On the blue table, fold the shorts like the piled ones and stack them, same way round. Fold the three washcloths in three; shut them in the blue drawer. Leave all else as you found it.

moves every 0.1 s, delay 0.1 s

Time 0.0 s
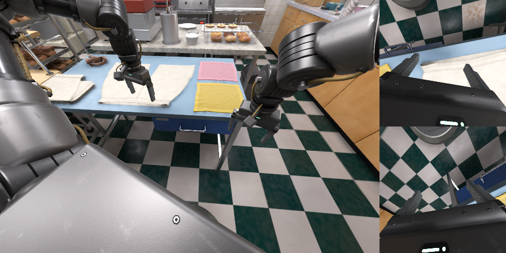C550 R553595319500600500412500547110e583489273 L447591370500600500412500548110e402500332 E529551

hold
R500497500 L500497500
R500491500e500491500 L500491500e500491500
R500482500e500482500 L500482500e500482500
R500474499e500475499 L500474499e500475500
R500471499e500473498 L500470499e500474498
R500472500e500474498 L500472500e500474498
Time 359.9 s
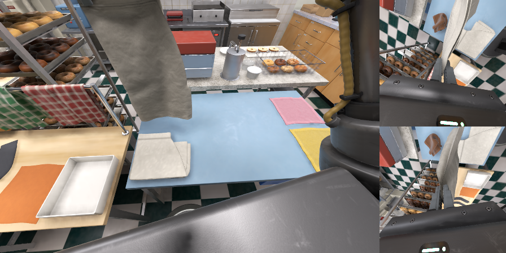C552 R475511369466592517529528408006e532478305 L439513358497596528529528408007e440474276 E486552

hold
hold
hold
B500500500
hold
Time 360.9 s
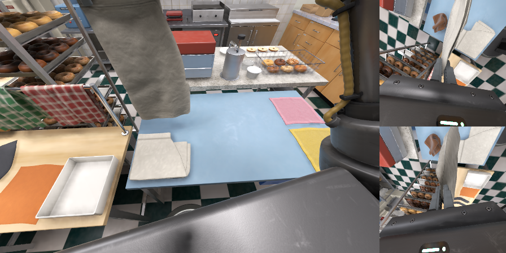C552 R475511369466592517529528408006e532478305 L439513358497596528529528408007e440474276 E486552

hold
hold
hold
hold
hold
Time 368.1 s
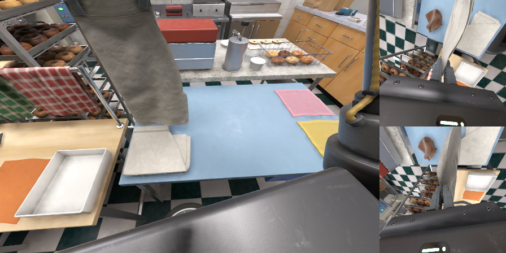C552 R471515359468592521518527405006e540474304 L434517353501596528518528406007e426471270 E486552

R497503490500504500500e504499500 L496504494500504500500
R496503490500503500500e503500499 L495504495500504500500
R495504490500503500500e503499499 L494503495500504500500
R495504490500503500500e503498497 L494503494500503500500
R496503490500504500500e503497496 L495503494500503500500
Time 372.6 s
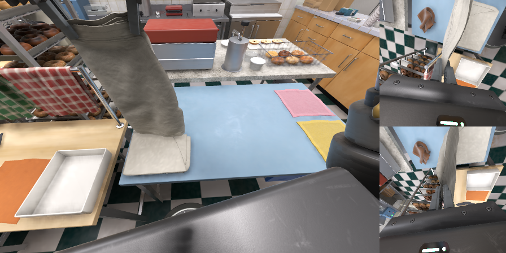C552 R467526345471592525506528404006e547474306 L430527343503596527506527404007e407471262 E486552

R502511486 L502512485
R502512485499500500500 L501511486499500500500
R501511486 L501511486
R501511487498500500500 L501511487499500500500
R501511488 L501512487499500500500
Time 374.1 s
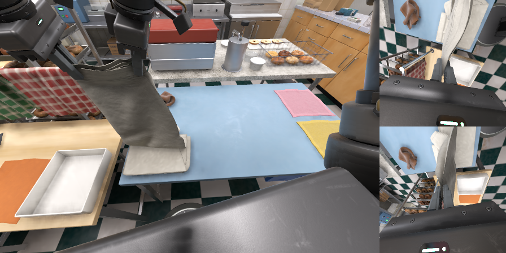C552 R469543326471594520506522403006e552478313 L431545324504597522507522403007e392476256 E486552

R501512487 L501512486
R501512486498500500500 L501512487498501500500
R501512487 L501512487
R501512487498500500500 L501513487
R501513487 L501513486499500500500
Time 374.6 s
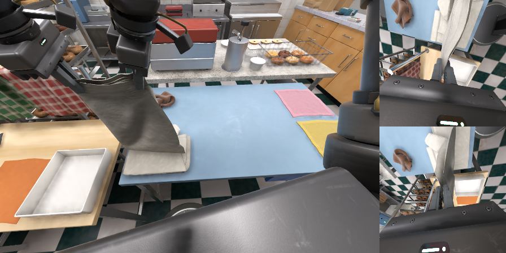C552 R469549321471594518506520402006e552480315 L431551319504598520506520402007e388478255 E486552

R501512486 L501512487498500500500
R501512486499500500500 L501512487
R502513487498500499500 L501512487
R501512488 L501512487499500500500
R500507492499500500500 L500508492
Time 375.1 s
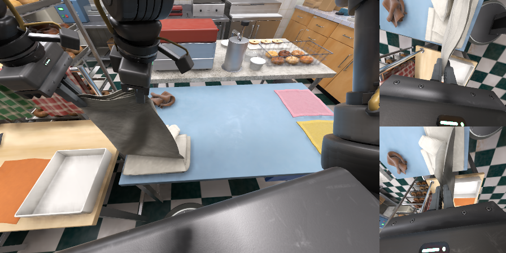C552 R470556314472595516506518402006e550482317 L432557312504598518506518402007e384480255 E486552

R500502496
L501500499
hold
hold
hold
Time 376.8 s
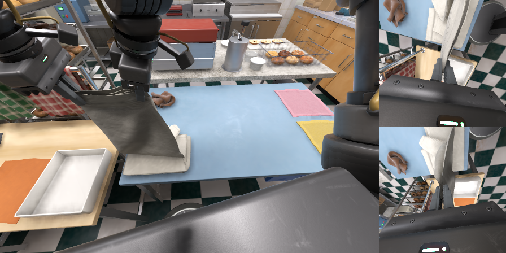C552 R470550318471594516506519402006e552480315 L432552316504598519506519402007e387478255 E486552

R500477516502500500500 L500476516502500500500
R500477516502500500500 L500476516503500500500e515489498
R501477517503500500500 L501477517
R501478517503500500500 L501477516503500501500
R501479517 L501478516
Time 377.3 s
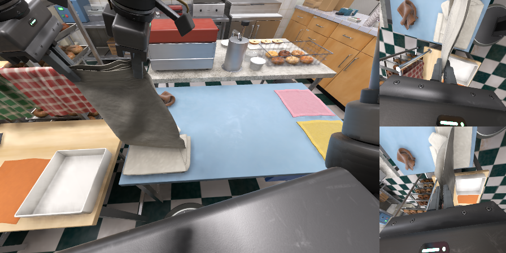C552 R470538327471594520507523403006e553476310 L432539325504597523506523403007e394474255 E486552

R501480517502500500500 L501478516502499500500
R502481517502499500500 L501480516502498500500
R502481517 L502480516502498500500
R503482517502498500500 L504481515502498500500
R504482517 L505480515
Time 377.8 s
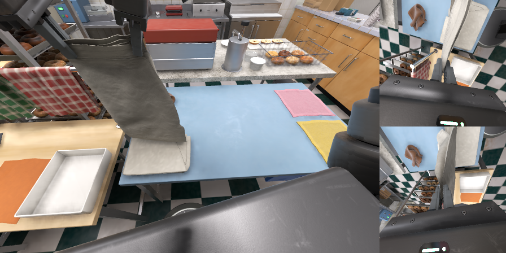C552 R470530334471593522508525404006e553474307 L433531332504597525508525404007e402471257 E486552

R505483518502499500500 L505481515502498501500
R505483518502499500500 L505481515
R505483518502498500500 L505482514502498500500
R504483518 L505482514
R504483518501498500500 L505482514501498500500
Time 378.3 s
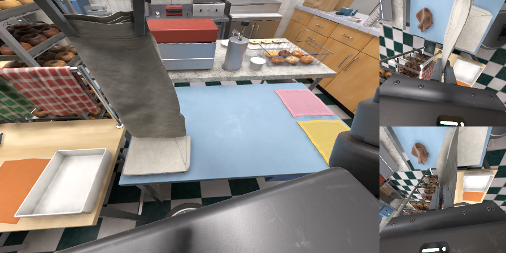C552 R472522343470592524511528405006e551472304 L435522339502596528511528405007e412468260 E486552

R504483518 L505481515501498501500
R505483517502498501500 L505482514502498501500
R504489511 L504488510
R502495504
hold
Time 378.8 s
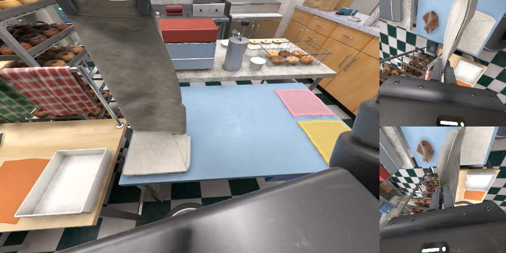C552 R474515350468592524513529405006e549471303 L437514345501595530513529405007e422468263 E486552

hold
hold
hold
hold
R502500500
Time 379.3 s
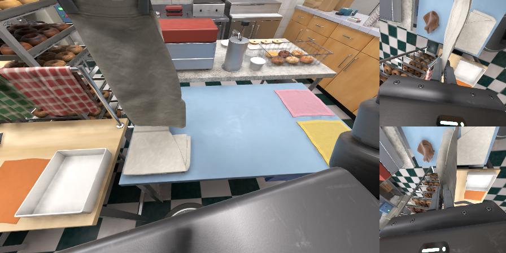C552 R474515350469592524513530405006e549471303 L437514345501595530513529405007e423468263 E486552

hold
hold
hold
hold
hold
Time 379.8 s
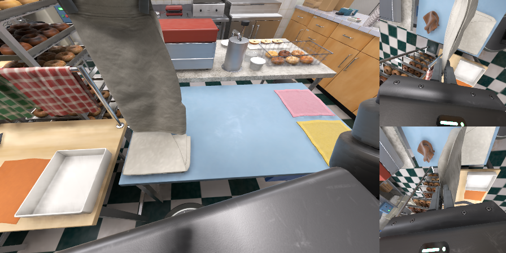C552 R474515351469592524513530405006e549471303 L437514345501595530513529405007e423468263 E486552

hold
hold
hold
hold
hold
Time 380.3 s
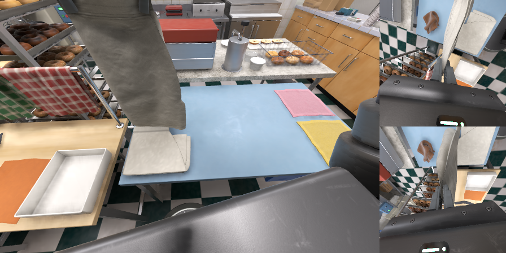C552 R474515351469592524513530405006e549471303 L437514345501595530513529405007e422468263 E486552

hold
hold
hold
hold
hold
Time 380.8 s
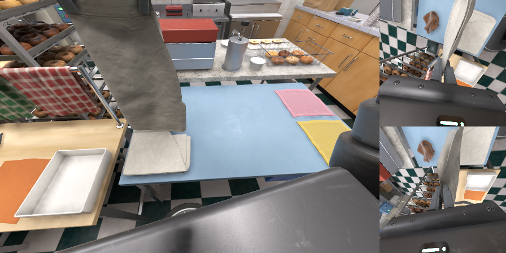C552 R474515351469592524513530405006e549471303 L437514345501595530513529405007e422468263 E486552

hold
hold
hold
hold
hold
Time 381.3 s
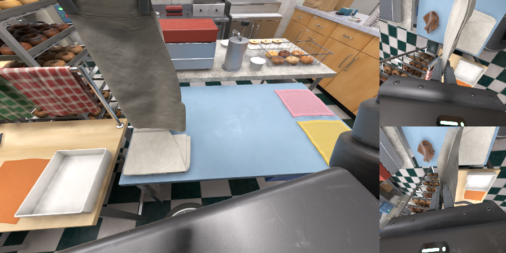C552 R474515351469592524513530405006e549471303 L437514345501595530513529405007e422468263 E486552

hold
hold
hold
hold
hold
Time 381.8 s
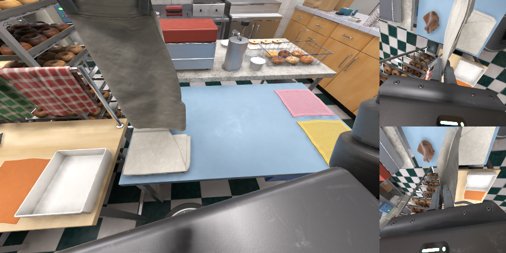C552 R474515351469592524513530405006e549471303 L437514345501595530513529405007e422468263 E486552

hold
hold
B500500498
B500500491
B500500480
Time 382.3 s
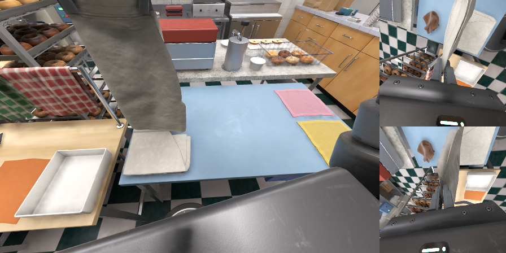C552 R474515351469592524513530405006e550471303 L437514345501595530513529405007e423468264 E486552

L502499500 B500500467
R503499500 B500500454
R504499500500501500500 L504499501 B500500444
R504499500 B500500436
B500500429
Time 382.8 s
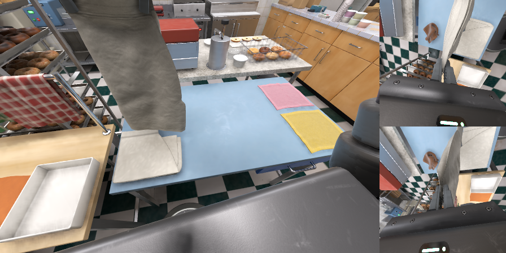C552 R475515350469592524512529405006e551471301 L437514345501595530513529405007e424468265 E486552

L501500499 B500500424
B500500420
L501499500500501500500 B500500420
L501499500 B500500420
B500500423
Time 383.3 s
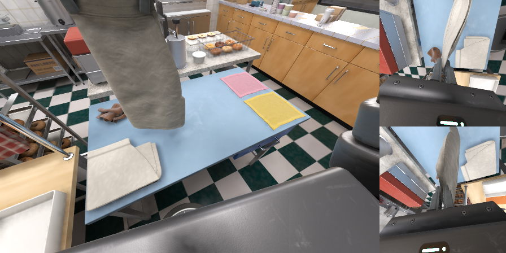C552 R475515351469592525512529405006e552471301 L437514346501595530513529405007e424468266 E486552

B500500428
L500499498 B500500435
L499499498 B500500443
B500500453
R499500499500500500490 L498499499 B500500463
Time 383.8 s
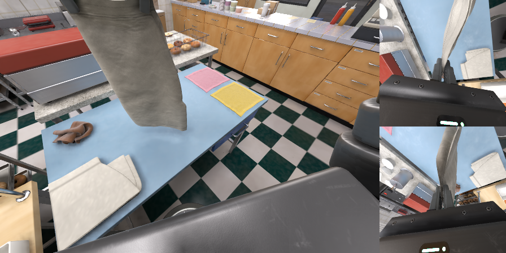C552 R475515351469592525512529405006e550471302 L437514345501596530512529405007e423468265 E486552

R499500499 L498499499 B500500475
R498500499 B500500487
R497499499 L497499498500499499500
hold
hold
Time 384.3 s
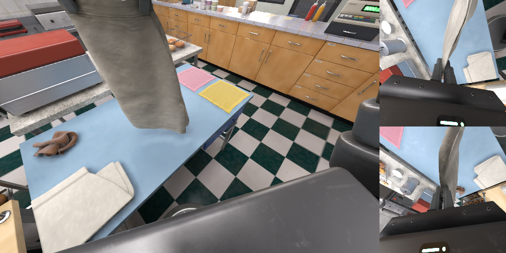C552 R474515350469592524512529405005e549471303 L437514345501596530513529405007e422468263 E486552

hold
R502499500500500500500 L502500500
hold
hold
hold
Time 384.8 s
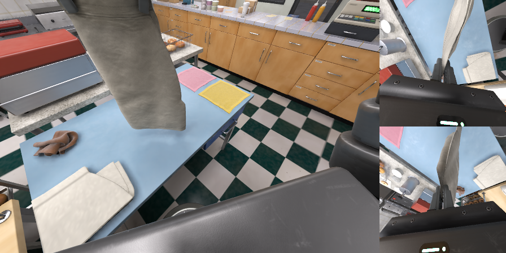C552 R474515350469592524513529405005e549471303 L437514345502596530513529405007e422468263 E486552

hold
hold
hold
hold
hold
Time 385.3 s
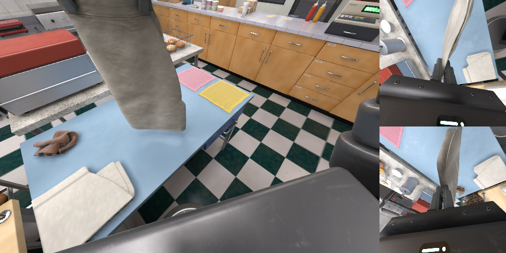C552 R474515350469592524513529405005e549471303 L437514345502596530513529405007e422468263 E486552

hold
hold
hold
hold
hold
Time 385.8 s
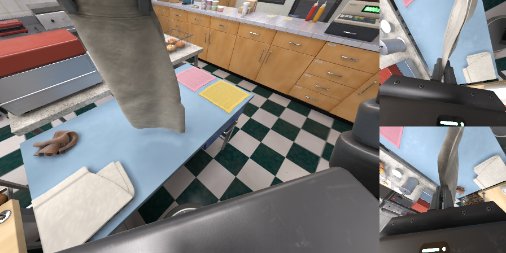C552 R474515350469592524513529405005e549471303 L437514345502596530513529405007e422468263 E486552

hold
hold
hold
hold
hold
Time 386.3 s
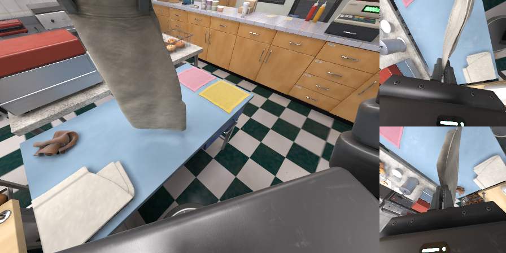C552 R474515350469592524513529405005e549471303 L437514345502596530513529405007e422468263 E486552

hold
hold
hold
hold
hold
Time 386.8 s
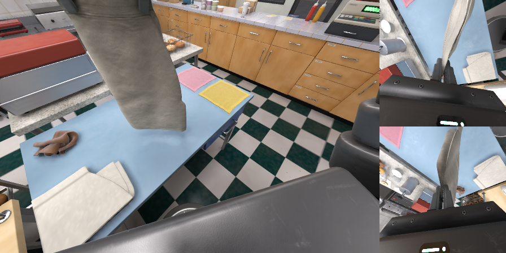C552 R474515350469592524513529405005e549471303 L437514345502596530513529405007e422468263 E486552

hold
hold
hold
hold
hold
hold
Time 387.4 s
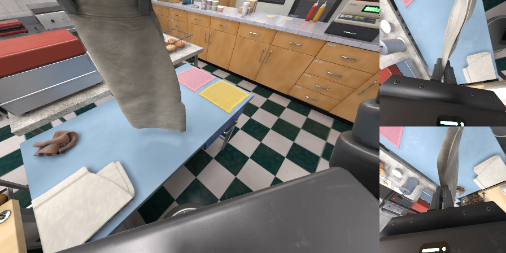C552 R474515350469592524513529405005e549471303 L437514345502596530513529405007e422468263 E486552

hold
hold
hold
hold
hold
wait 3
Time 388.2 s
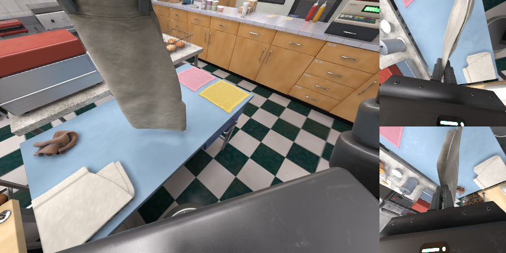C552 R474515350469592524513529405005e549471303 L437514345502596530513529405007e422468263 E486552

hold
hold
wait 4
R502501509502500500500 L502501508502499500500
R504502519504499501500 L505502517503499501500
R506503527504498501500 L507503524504499501500
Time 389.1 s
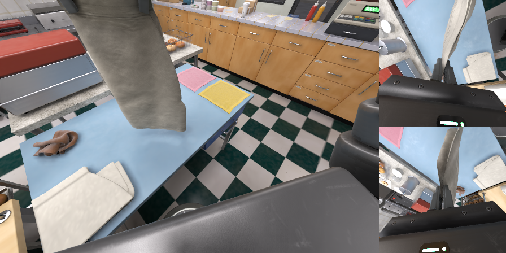C552 R475515353469591526513531406005e549472304 L437515347501595531514530406007e423469266 E486552

R507503529504498501500 L508503526504499501500
R508502529505499501500 L507503526505498501500
R507502528505499501500 L507502525505498501500
R506501527505499501500 L506501524505498501500
R506501528505498501500 L507501525505499501500
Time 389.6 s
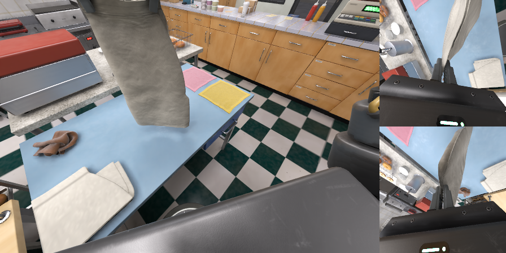C552 R478517368466589531515538409005e550475309 L441516360499593538516538409007e429472273 E486552

R507502529505498501500 L507502526505499501500
R507503529505499501500 L507502526505498501500
R507502528505499501500 L507502525505498501500
R506502527505499501500 L507502524505498501500
R506502526505498501500 L507502523505499501500
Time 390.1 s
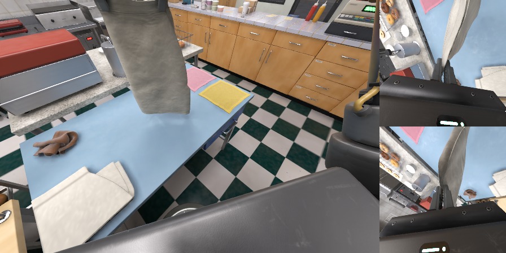C552 R481518380464586536517544412005e550479313 L444517372496590544518544412007e436477280 E486552

R505502526505498501500 L506502523505499501500
R506502526505499501500 L506502523505498501500
R505503525505499501500 L506503523505498501500
R505503523505499501500 L505503521505498501500
R505503522505498501500 L505503520505499501500
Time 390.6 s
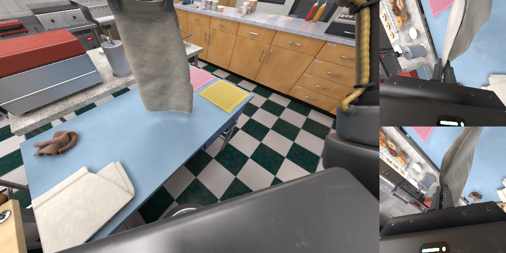C552 R483520393462583541519551416005e550483317 L447519383493586551519551416007e443484287 E486552

R504503520505498501500 L504503518505499501500
R504504519505498501500 L504504517505499501500
R503505518505499501500 L503504516505498501500
R503505516505499501500 L503505515505498501500
R502507514505499501500 L503507513504499501500
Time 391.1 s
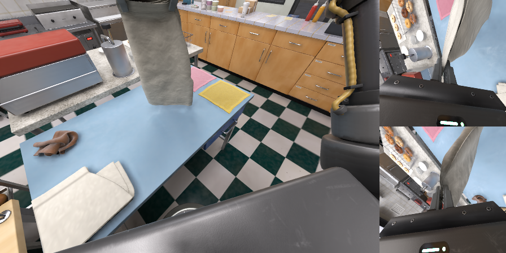C552 R485522402459579546520557421005e552487322 L449521392491582557520557421007e447489292 E486552

R502509512504499501500e507504505 L503509512504500501500
R502512510504500501500 L503512511504500501500
R502514510504500501500 L502514510504500501500
R500515508504500501500 L500515509503500501500
R498515507503500501500 L498515507503500500500e487505505
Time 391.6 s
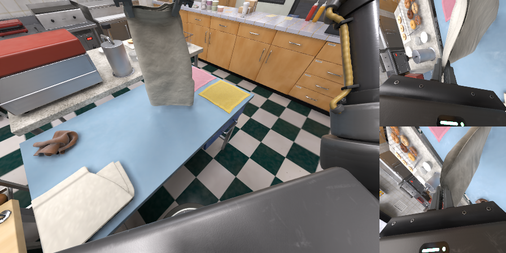C552 R486528408458575551520562424005e556490325 L450527398489578562520563425007e445492294 E486552

R493512503 L493513503502500500500e481503504
R486510498 L485511498e474499501
R479507491 L478509492
R476506487 L475508488
R477504485 L477506487
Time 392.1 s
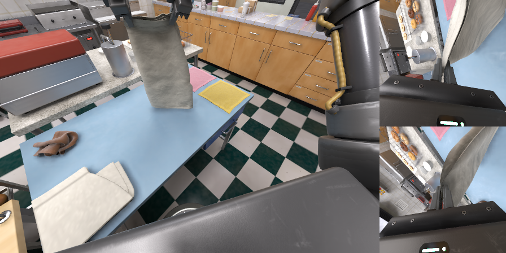C552 R480534408457574552519564426005e553492326 L444533398489577563520564426007e433491293 E486552

R480505484 L479507487
R483505485499500500500 L483507487499500500500
R486505486 L485508487498500500500
R490507485498500499500 L490510486497500499500
R495510483497500499500 L494513485496500499500
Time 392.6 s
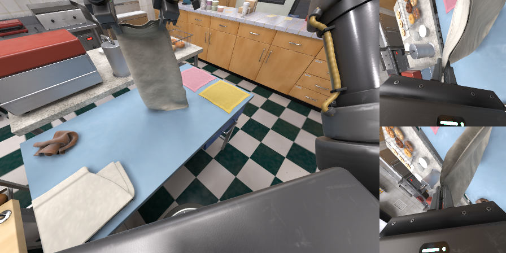C552 R471537401457574551519563425005e549492325 L435537392489578562520563425007e420489290 E486552

R501513480496500499500 L500516482496500499500
R506515479496500499500 L505518480496500499500
R509517478496500499500 L508518478496500499500
R509517478496500499500e514498500 L509518478496500499500
R507517478496500499500 L506518479496500499500
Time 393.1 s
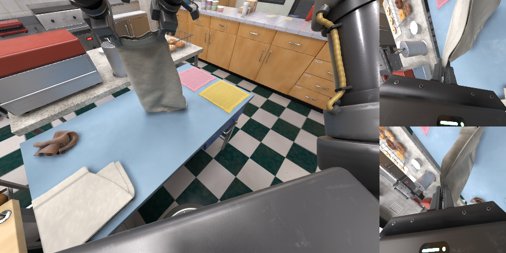C552 R472544392459578547520558421005e555491326 L436546383490582557521558421007e414489287 E486552

R505516480496500499500 L505519480496500499500
R504516481496500499500 L504518482496500499500
R505517482496500499500 L505518483496500499500
R506517483496499499500 L505517483496500499500
R505515484496499499500 L505516483496500499500
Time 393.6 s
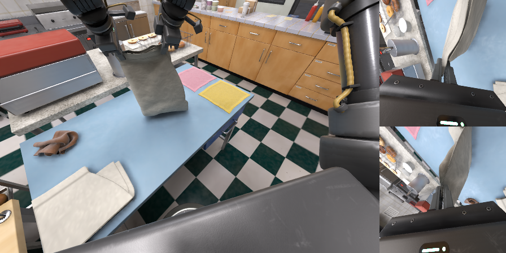C552 R475553382460582542521552417005e560492327 L438554374492585552522552418007e410489287 E486552

R503510489 L503510488497500499500
R501504494
hold
hold
hold
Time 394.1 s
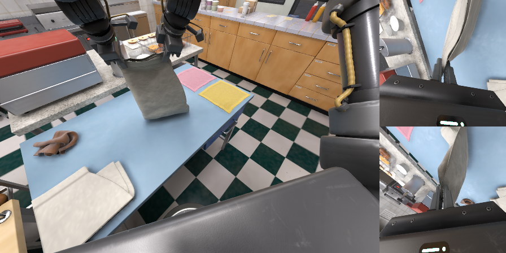C552 R476556379461583539522550416005e561493328 L439558370493587549522549416007e409490286 E486552

hold
hold
R502506493499500499500 L502506493499500500500
R504513487497500499500 L504513487497500499500
R505517483496500499500 L505517483496500499500
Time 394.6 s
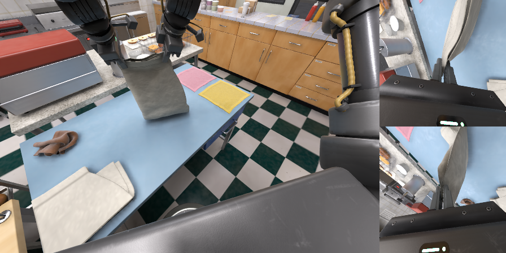C552 R476558377461584538523549416005e561493328 L440559369493587548522549415007e408490287 E486552

R505517483496500499500e505502502 L505517483496500499500
R505516484496500499500e504502501 L505517483496500499500
R505516484496500499500e504503502 L505517482496500499500
R505516483496500499500 L504516482496500499500
R505517483496500499500 L505516483496500499500
